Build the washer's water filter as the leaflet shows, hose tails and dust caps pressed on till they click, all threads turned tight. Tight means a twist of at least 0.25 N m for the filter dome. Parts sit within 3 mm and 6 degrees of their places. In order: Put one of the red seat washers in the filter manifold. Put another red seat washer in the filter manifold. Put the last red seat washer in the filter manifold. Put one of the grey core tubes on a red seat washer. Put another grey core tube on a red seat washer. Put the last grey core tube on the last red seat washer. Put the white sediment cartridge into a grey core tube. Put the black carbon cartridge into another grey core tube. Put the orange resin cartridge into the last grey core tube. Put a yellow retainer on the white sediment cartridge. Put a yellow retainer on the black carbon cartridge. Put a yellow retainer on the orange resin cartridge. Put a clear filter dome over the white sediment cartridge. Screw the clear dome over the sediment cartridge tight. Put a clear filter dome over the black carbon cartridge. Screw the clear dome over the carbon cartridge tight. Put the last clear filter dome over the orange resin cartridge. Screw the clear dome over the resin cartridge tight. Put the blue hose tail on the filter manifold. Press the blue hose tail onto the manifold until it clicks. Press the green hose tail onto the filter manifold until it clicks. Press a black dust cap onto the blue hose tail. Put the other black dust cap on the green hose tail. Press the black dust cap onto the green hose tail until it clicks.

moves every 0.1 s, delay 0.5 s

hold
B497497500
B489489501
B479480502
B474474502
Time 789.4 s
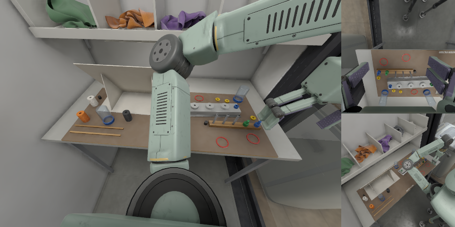C549 R571554287500600500400500509120e499532325 E505549

B475476502
B483483501
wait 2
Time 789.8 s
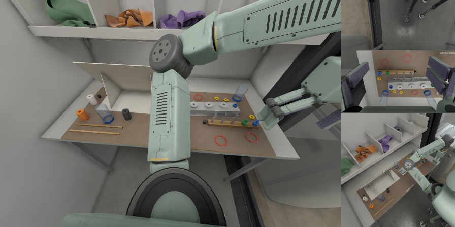C549 R571554287500600500400500508120e499532326 E505549

hold
hold
hold
hold
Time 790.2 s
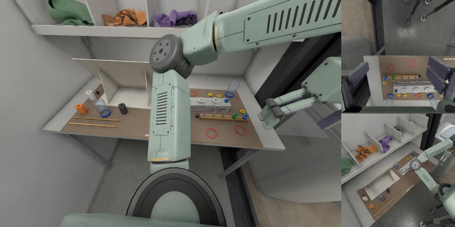C549 R571554287500600500400500509120e499533326 E505549

R497507504500501500460
R495515509500501500460
R491526516500502500460e479513506
R487535522500503500460e469514504
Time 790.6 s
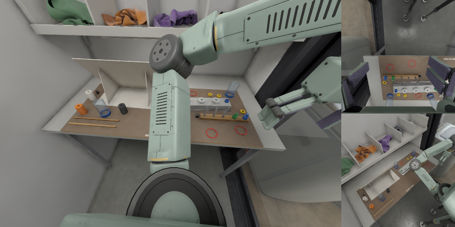C549 R571554287500600500400500509120e499532325 E505549

R484539525500503500461e463514502
R484541525500504500500e464515500
R484542525500504500500e467519501
R485541525500503500500e468513497
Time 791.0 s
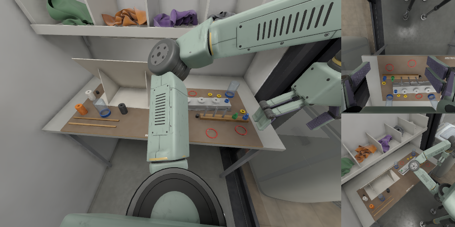C549 R570558290500600500400500510113e498535326 E505549

R485541526500503500500e469515497
R484542526500504500500e473524499
R484543526500504500500e474521497
R485541526501503500500e474510493
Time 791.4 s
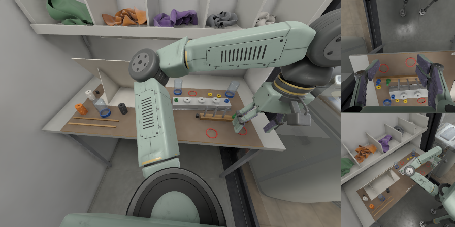C549 R563575301500600500401500515078e483541328 E505549

R485537523501503500500e478509493
R487532520500503500500e483515496
R492522514500502500500e490515499
R495513509501501500500
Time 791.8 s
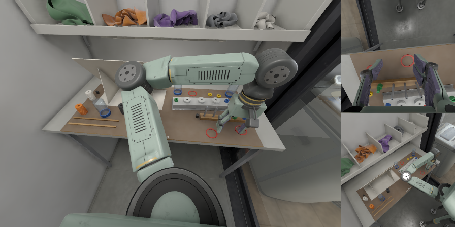C549 R556594311500600499402500521070e471550327 E505549

R498506504
hold
hold
R500500500
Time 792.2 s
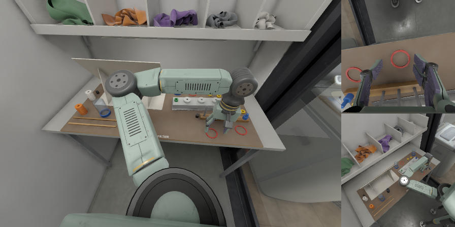C549 R551609321500600499403500525070e461556325 E505549

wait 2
R500507499
R500513499
R500515499
R500513499500501500481
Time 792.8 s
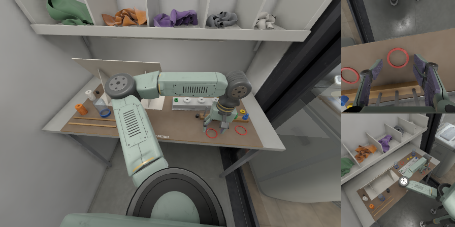C549 R550612323500600500403500526070e460558325 E505549

R500508500
R501502501500500500500
R500502501500499500500
hold
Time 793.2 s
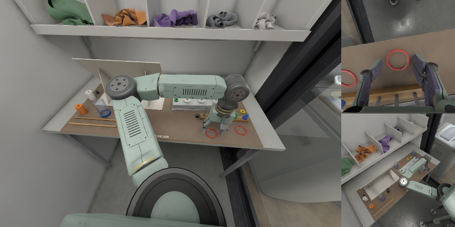C549 R550615322500600500403500526070e460560325 E505549

R500503500
hold
R500503500500500500493
R500503500500500500504
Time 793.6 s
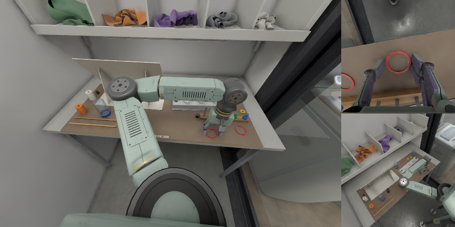C549 R550617322500600500403500526058e460561325 E505549

hold
hold
R500494501
R501484502500501500500
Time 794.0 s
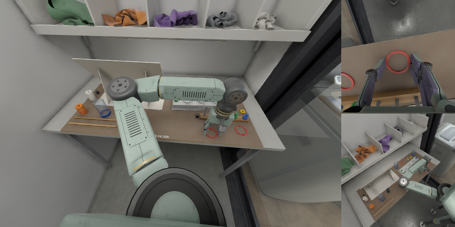C549 R550617322500600500403500526056e460561325 E505549

R504469508500503500500
R507458515500505500500
R510456523500507500500
R512459529500508500500
R514467537500509500500
R515477543500509500500e522484504
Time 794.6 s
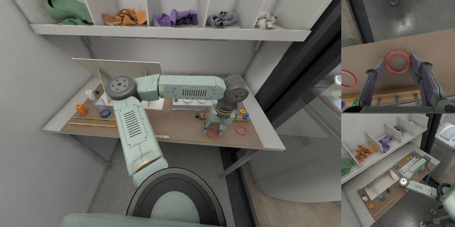C549 R550614323500600500403500526056e460560325 E505549

R515490549500509500500e523484503
R514502551501508500500e524494506
R513514550501507500500
R512522549501507500500
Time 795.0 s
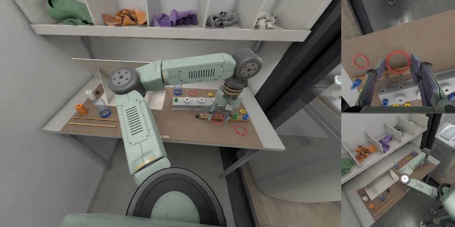C549 R554596332500600500406500535056e465552326 E505549

R510526543502507500500
R508525534502506500500
R506520523
R503514514501502500500
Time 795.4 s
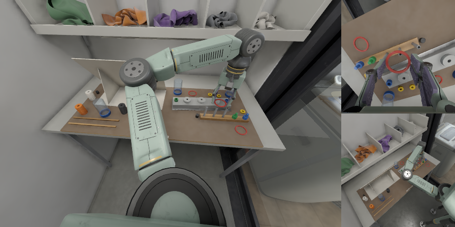C549 R560591352500600498412501547056e475548328 E505549

R501507506
R500503503
hold
hold
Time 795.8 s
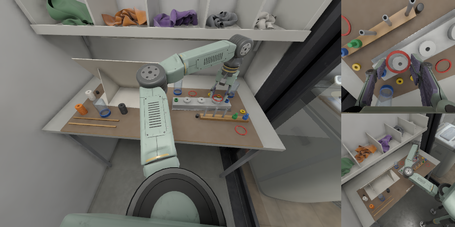C549 R565600369500600499417500556056e485554332 E505549

hold
R501504499
R501508498500500499500
R500510498
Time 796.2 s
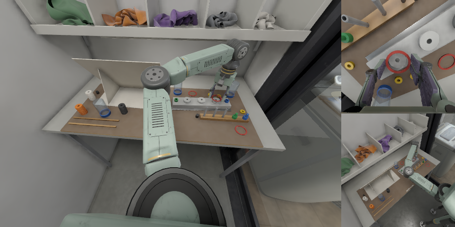C549 R566604373500600500418500557056e486556333 E505549

R499509499
R500509499
R501509500
R500506500
hold
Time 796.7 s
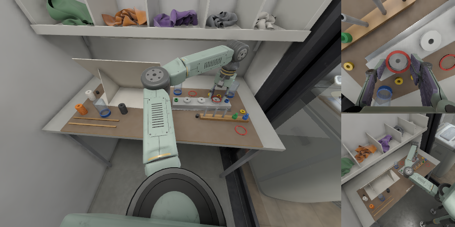C549 R566606373500600500418500557056e486557333 E505549

R500502500
hold
R500502500500500500510
R500501500
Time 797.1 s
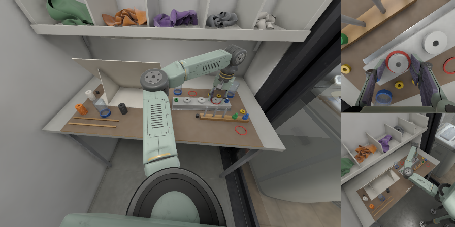C549 R566610373500600500418500557056e485559333 E505549

hold
hold
hold
hold
R500491500
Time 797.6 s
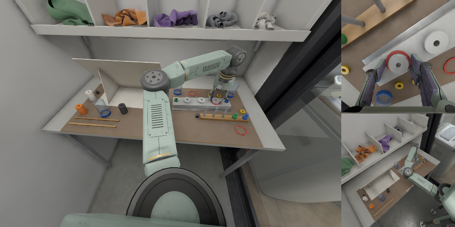C549 R566610373500600500418500557056e485559333 E505549

R499482501500499500500
R498478501499495499500
R496479502499490499504
R493486503499485498500
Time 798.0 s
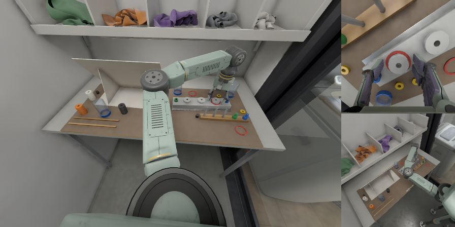C549 R566610373500600500418500557067e485559333 E505549

R492492503499482498500
R491496503499481497500
R491497504499481497500
R490498504499481497500
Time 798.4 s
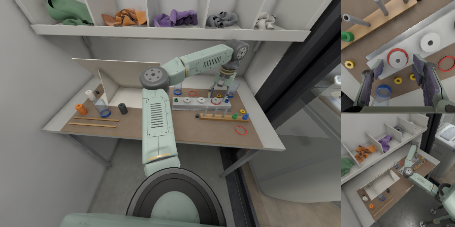C549 R565603373501600499415501553066e485556333 E505549

R490497504499482498500
R489497505500481498500
R490498505500481497500
R490499506500481497500
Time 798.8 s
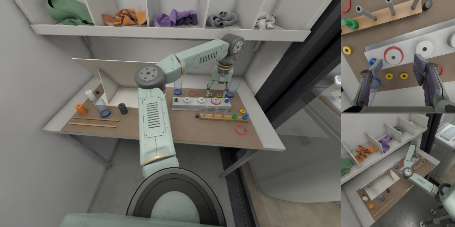C549 R562599374505600499404505528070e482554331 E505549

R490499506500482497500
R490499507501482498500
R490499508501481498500
R490500508501481497500
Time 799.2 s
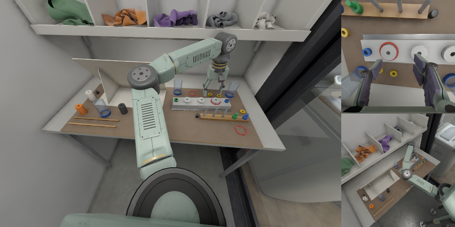C549 R557598376509600500400509500070e477554330 E505549

R490501508501481497500
R490501509501482497500
R491502510502482498500
R490502511502481498500
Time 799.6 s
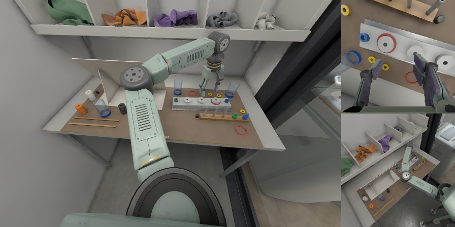C549 R553598379512599504405513473070e472553328 E505549

R490502511502481497500
R490502512503481497500
R490502513503482498500
R490503514503481498500
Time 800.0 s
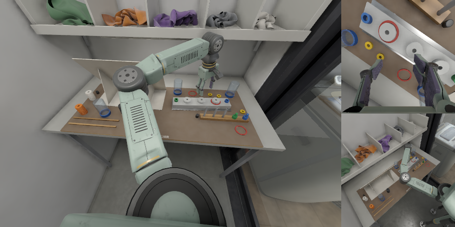C549 R549598383515598509417517448070e467553327 E505549

R490505513504481498500
R490506513504481498500
R491508514503481499500
R491512514502481499500
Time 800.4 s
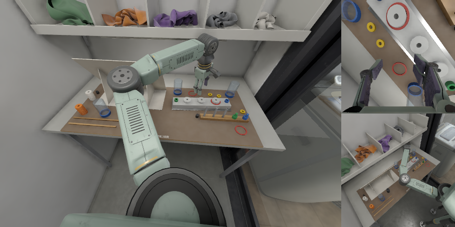C549 R545599388515597517435522427070e464552325 E505549

R492515514502482499500
R492518512501483500500
R494519509499485500500
R495516506498489500500
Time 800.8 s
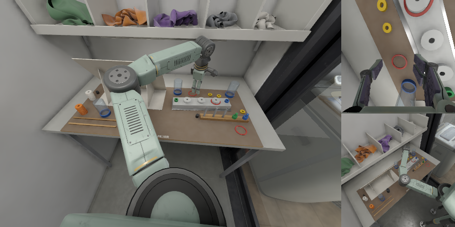C549 R540601394512596525459528413070e462551324 E505549

R497511503498494500500
R499505501499497500500
hold
hold
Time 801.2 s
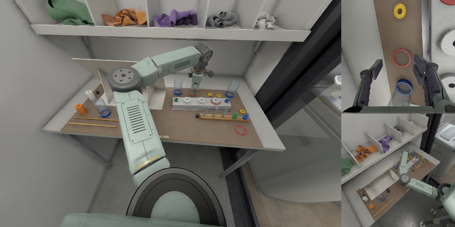C549 R537608399505596529483529406070e463552325 E505549

hold
R500501500498500500500
R500502500495500500500
R500503500492500501500
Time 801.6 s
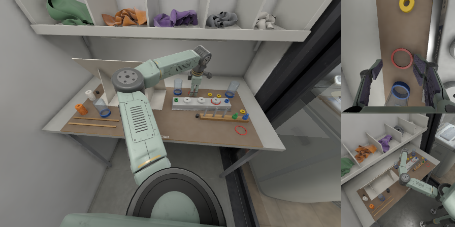C549 R536612401503596527492527404070e465554326 E505549

R501504500490501501500
R501505500489500501500
R500506500489500501500
R500505501490500501500
R500505501492500501500
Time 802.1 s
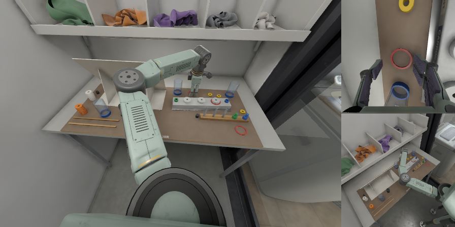C549 R536613401502597524492524403070e466555327 E505549

R500506500495500501500
R500507500498500500481
R500505500500500500500
hold
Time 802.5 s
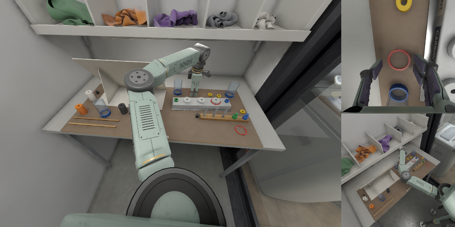C549 R536615401501600508492508401070e473557330 E505549

hold
hold
hold
hold
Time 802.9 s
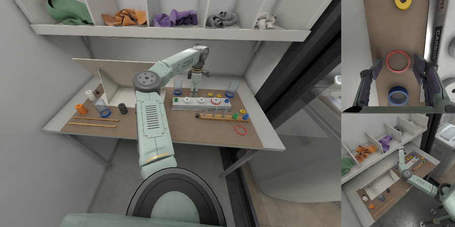C549 R536617401500600500491500400070e478560332 E505549

R500501500500500500493
R500501500500500500504
hold
hold
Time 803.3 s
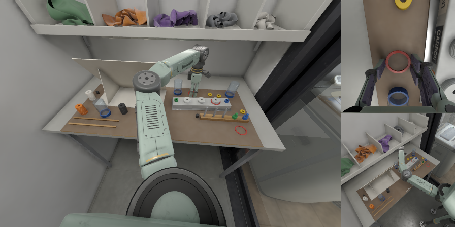C549 R536617401500600500491500400057e478560332 E505549

R500498500501500500500
R501495500503500500500
R502492500509499500500
R504492498513499499500
R505487495515499499500
R505481491514499499500
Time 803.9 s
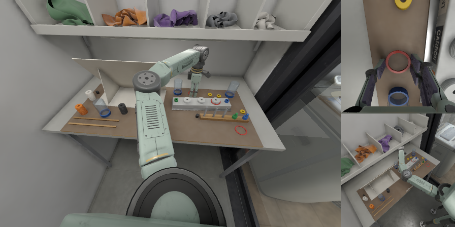C549 R536617401500600500491500400056e478560332 E505549

R505472483508500499500
R506467474501500499500
R509473466492501500500
R511487462485501501500
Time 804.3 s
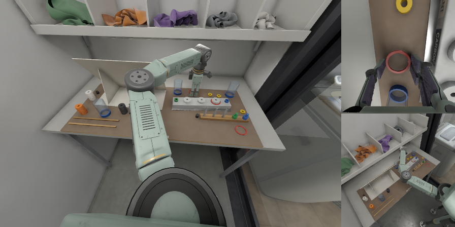C549 R537614400500599514492514401056e473557330 E505549

R511500463484501501500
R510507466486501501500
R506509475490501501500
R504508484494500500500
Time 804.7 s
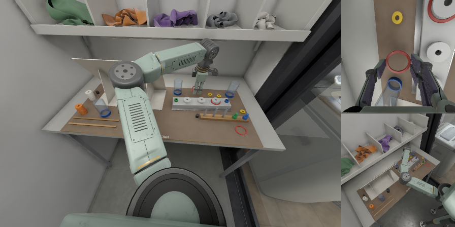C549 R540602391502597523493523403056e466549325 E505549

R502505492
hold
hold
hold
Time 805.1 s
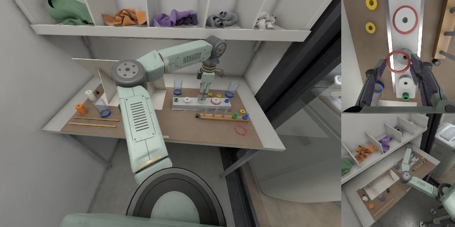C549 R544602376500600504491504400056e468548325 E505549

R499504500500500501500
R499508500
R500510500
R500510500
R500510500
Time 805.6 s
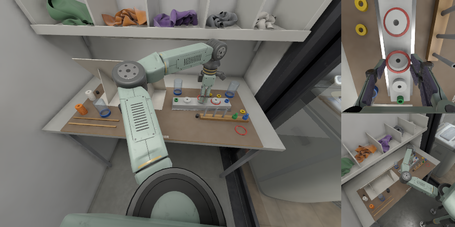C549 R545604373501600500492500400056e468549326 E505549

R500509500
R500506500
hold
hold
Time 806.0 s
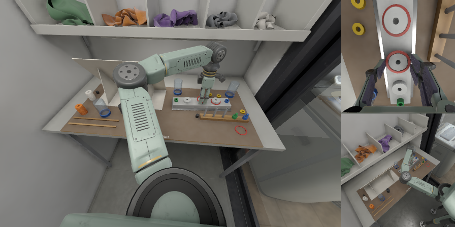C549 R545607373500600500492500400056e468550326 E505549

R500501500500500500510
hold
hold
hold
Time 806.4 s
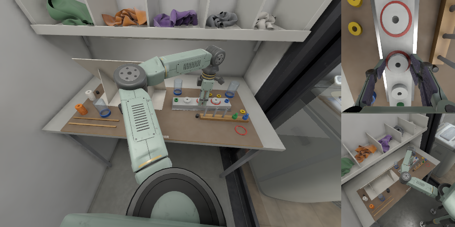C549 R545610373500600500492500400056e468551326 E505549

hold
hold
R500491500
R501481499500499500500
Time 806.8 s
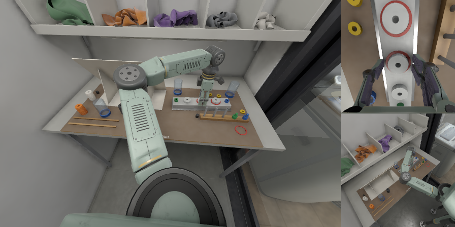C549 R544610373500600500492500400067e467551326 E505549

R510471492500495500500
R520466485500491500504
R531468477500487500500
R536475472499484500500
R539481468499483500500
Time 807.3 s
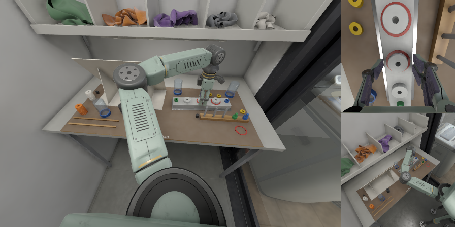C549 R545608373500600500492500400066e468551326 E505549

R539487467500483500500e525497505
R540494464500483500500e525501506
R539500462500483500500e526500505
R536507460500483500500e525506507
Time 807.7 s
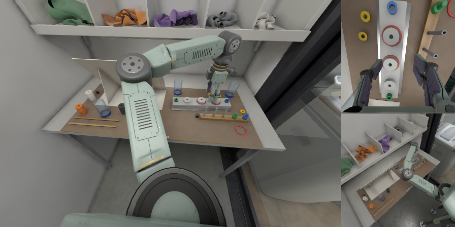C549 R554595366500600500507500400070e473543326 E505549

R532514460500482500500e522509507
R526523462500482500500e519507505
R520528467500482500500
R515533474500484499500
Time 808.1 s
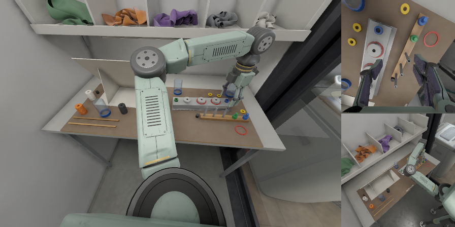C549 R571590351500600500532500405070e483540327 E505549

R511534482499486499500
R506527490499490499500
R503518496500494500500
R501508499500498500500
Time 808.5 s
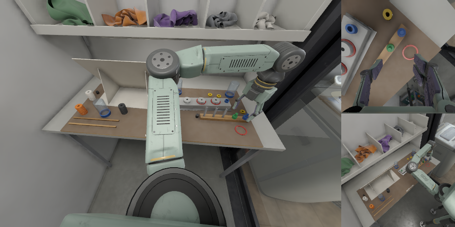C549 R584597334499600501555501417070e494542329 E505549

hold
hold
R500500500
hold
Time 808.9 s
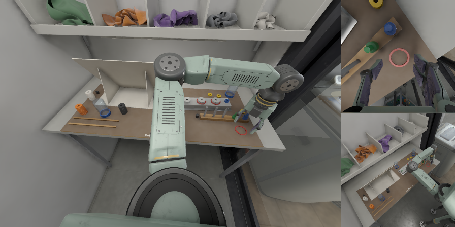C549 R588610327500600500570500429070e498545331 E505549

hold
R500506499
R499513498
R500515499
R500512499500500500481
R500507499
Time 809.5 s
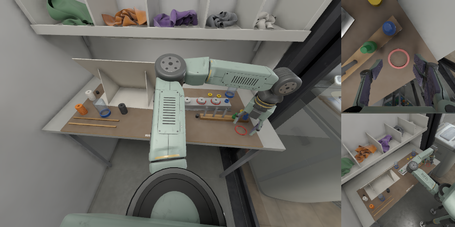C549 R588611327500600500571500429070e498546331 E505549

R500503500
hold
hold
hold
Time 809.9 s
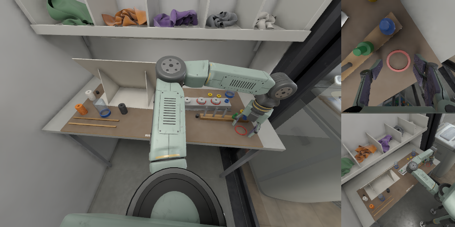C549 R588616327500600500571500429070e498548331 E505549

R500501500500499500493
hold
R500501500500500500500
hold
